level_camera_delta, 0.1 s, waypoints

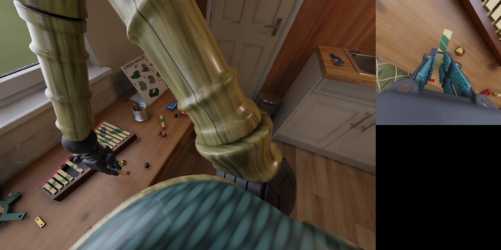R -328 575 238, 2 100 0, 14 0 99, 16. Base. Head -46 49. Camera 1394, 0 76 65, 100 0 0

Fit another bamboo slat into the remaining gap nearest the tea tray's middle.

R444491515499412500494 B500500499 E503500
